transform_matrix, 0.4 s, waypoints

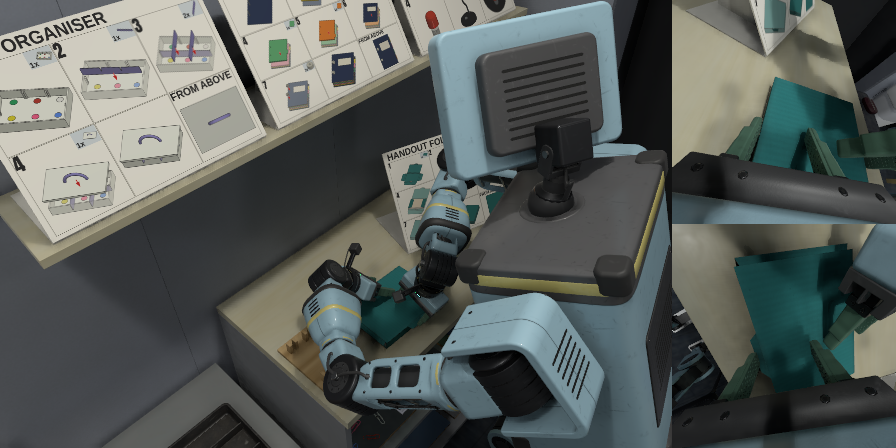R 355 -65 43, 36 -9 -93, 90 -25 37, 70. L 462 -101 36, -29 -72 -63, -96 27 13, 60. Base. Camera -24 754 1063, 45 -63 -63, -84 -54 -6
right matrix: 0.263 0.897 0.356 0.355 0.965 -0.246 -0.092 -0.065 0.005 0.368 -0.930 0.043; gripper: 0.070
left matrix: -0.080 -0.955 -0.285 0.462 -0.641 0.268 -0.719 -0.101 0.763 0.126 -0.634 0.036; gripper: 0.060
base: 0.000 0.000 0.000

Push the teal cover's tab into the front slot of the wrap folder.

right matrix: 0.273 0.894 0.356 0.360 0.962 -0.255 -0.096 -0.068 0.005 0.369 -0.929 0.040
left matrix: -0.080 -0.958 -0.276 0.461 -0.646 0.260 -0.717 -0.101 0.759 0.121 -0.640 0.033
base: 0.000 0.000 0.001
